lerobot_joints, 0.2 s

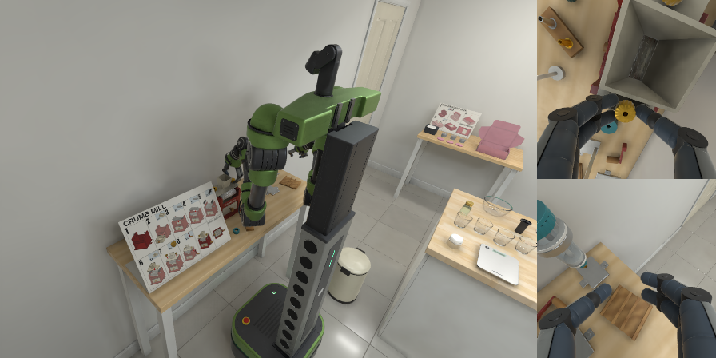R joints 58 -12 141 51 -99 80, 371 -469 197, 49 -41 -77, -64 -77 -1, 36, tips 0 -27 145, 12 26 146, -12 26 146. L joints -38 11 121 -31 -103 -142, 456 1 170, 0 -1 -100, 97 26 0, 22, tips 0 20 144, 12 -19 146, -12 -20 146. Torso joints 712. Base. Camera -428 885 981, 50 -68 -53, -76 -64 11
{"right_j1.pos": 57.5, "right_j2.pos": -11.7, "right_j3.pos": 141.2, "right_j4.pos": 50.7, "right_j5.pos": -99.1, "right_j6.pos": 80.4, "right_grip.pos": 28, "right_thumb_x.pos": 0.0, "right_thumb_y.pos": -27.3, "right_thumb_z.pos": 145.3, "right_index_x.pos": 11.5, "right_index_y.pos": 25.9, "right_index_z.pos": 146.4, "right_middle_x.pos": -11.5, "right_middle_y.pos": 25.6, "right_middle_z.pos": 146.3, "left_j1.pos": -37.7, "left_j2.pos": 10.7, "left_j3.pos": 121.4, "left_j4.pos": -31.2, "left_j5.pos": -102.7, "left_j6.pos": -142.4, "left_grip.pos": 17, "left_thumb_x.pos": 0.0, "left_thumb_y.pos": 19.8, "left_thumb_z.pos": 144.3, "left_index_x.pos": 11.5, "left_index_y.pos": -18.6, "left_index_z.pos": 145.7, "left_middle_x.pos": -11.5, "left_middle_y.pos": -19.5, "left_middle_z.pos": 145.9, "t1.pos": 712.4, "forward.pos": 0.0, "left.pos": 0.0, "turn_left.pos": 0.0}

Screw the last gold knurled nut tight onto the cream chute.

{"right_j1.pos": 57.5, "right_j2.pos": -11.7, "right_j3.pos": 141.3, "right_j4.pos": 50.7, "right_j5.pos": -99.1, "right_j6.pos": 80.4, "right_grip.pos": 28, "right_thumb_x.pos": 0.0, "right_thumb_y.pos": -26.5, "right_thumb_z.pos": 144.7, "right_index_x.pos": 11.5, "right_index_y.pos": 25.5, "right_index_z.pos": 145.7, "right_middle_x.pos": -11.5, "right_middle_y.pos": 25.7, "right_middle_z.pos": 146.3, "left_j1.pos": -38.7, "left_j2.pos": 12.2, "left_j3.pos": 119.3, "left_j4.pos": -37.0, "left_j5.pos": -107.1, "left_j6.pos": -134.9, "left_grip.pos": 19, "left_thumb_x.pos": 0.0, "left_thumb_y.pos": 20.7, "left_thumb_z.pos": 144.3, "left_index_x.pos": 11.5, "left_index_y.pos": -20.4, "left_index_z.pos": 145.7, "left_middle_x.pos": -11.5, "left_middle_y.pos": -20.4, "left_middle_z.pos": 145.9, "t1.pos": 712.4, "forward.pos": 0.0, "left.pos": -0.1, "turn_left.pos": 0.0}
